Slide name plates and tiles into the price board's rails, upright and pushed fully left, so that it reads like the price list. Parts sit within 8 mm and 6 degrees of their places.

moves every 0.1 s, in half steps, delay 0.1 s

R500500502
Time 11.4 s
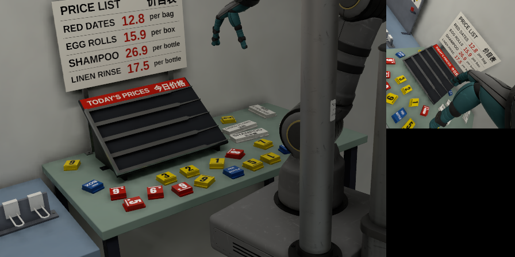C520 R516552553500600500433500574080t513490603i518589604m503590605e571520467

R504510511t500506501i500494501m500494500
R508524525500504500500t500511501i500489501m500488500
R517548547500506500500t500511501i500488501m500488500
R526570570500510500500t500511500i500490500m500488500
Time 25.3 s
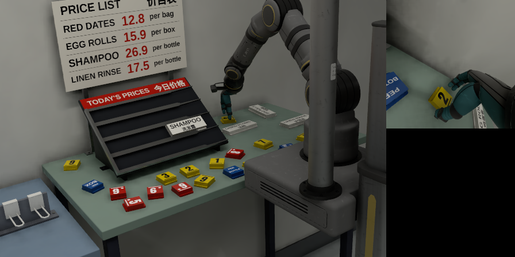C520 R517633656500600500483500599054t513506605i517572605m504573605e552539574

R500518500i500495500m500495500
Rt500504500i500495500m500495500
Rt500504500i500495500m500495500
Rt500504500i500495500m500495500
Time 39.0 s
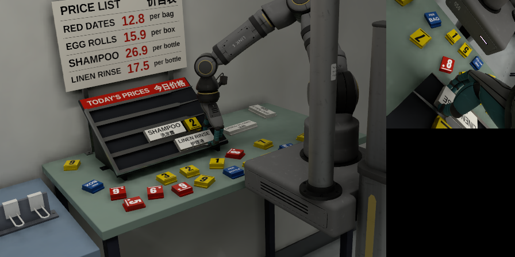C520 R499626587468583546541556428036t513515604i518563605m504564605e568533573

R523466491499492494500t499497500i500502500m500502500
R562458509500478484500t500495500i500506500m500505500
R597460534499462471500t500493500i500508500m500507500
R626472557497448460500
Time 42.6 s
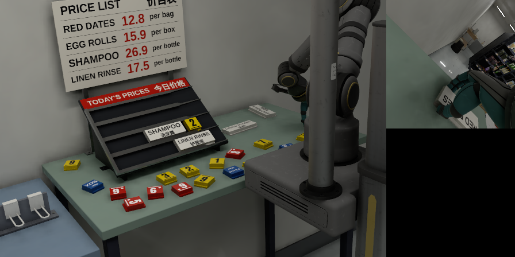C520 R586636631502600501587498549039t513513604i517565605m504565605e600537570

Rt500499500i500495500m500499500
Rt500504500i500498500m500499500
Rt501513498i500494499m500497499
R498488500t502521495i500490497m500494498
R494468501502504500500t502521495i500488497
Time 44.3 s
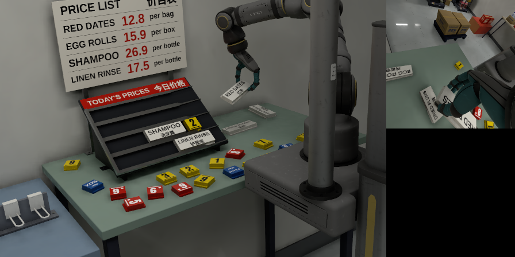C520 R531600632476592532578538450034t513515604i518562605m504563606e578536577

R400492513501548539500
R437510516502528525500
R468514513
R490512508501504504500
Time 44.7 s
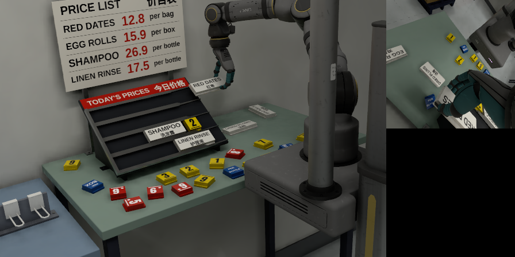C520 R511597634467584543546554430034t513515604i518562605m504563606e572540580

R497504503
hold
hold
R499508506500502502500
R496514509500504500500
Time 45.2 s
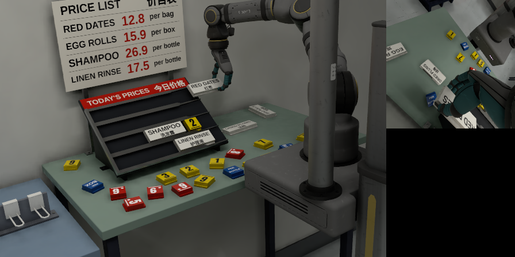C520 R510598635466583543545555430034t513515604i518562605m504563606e571541581

R490516506503504497500
R484510496506502491500
R479504487507502489500
R470502478507502489500
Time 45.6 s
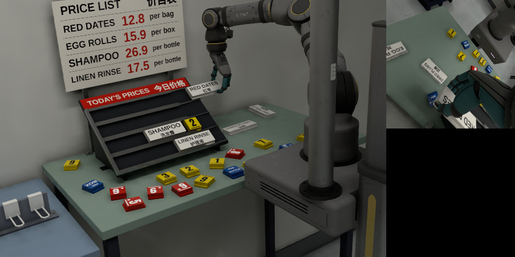C520 R509600635468583545545555429034t513515604i518562605m504563606e570542582

R459500472506502491500
R450500467503502495500
R445498464500502500500
R445500464497500505500
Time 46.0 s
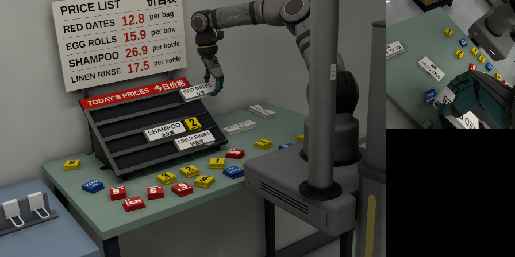C520 R502601631474583548547555431034t514515604i518562605m503563605e564542581

R443500464494500509500
R441500463494498509500
R439502463494498507500
R440502465496496507500
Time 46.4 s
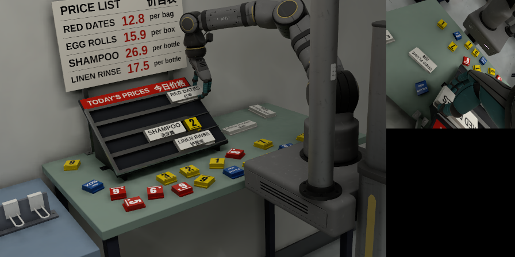C520 R492601625471584546545555429034t513515604i518562605m503563606e559543581

R446502468
R455500473
R469500482
Rt500520495i499486497
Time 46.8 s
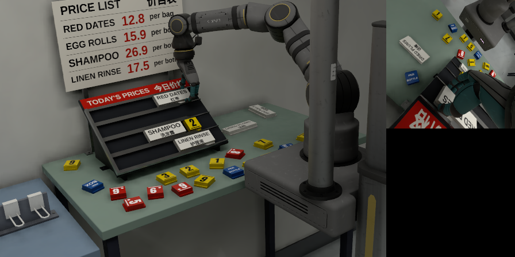C520 R483601619468584544544555429034t513516604i518562605m503563606e554545580

R496500499
hold
hold
R498500501t500515497i500489498m500493498
R496498499t500505499i500496499m500498499
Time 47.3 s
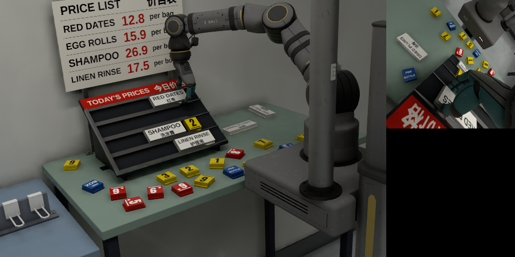C520 R481601617467583544544555429034t513516604i518563605m503563606e552546580

R496498499t500499500i500501500m500501500
R497494497t500498500i500501500m500501500
R504480491500498500500t500497500i500501500m500501500
R518462486499496498500t499497500i500502500m500502500
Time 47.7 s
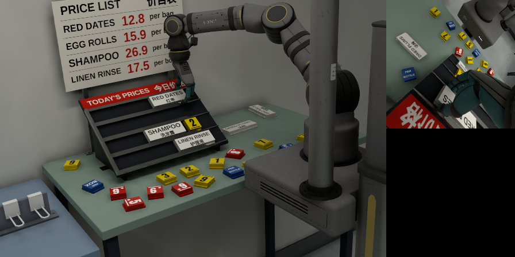C520 R480601617467583544544555429037t514515604i518565605m503565606e552546580

R546446497499486487500t500495500i500505500m500505500
R574440518497472477500t500492500i500508500m500508500
R598460552496458466500i500506500
R611490578495448460500t500496500m500503499
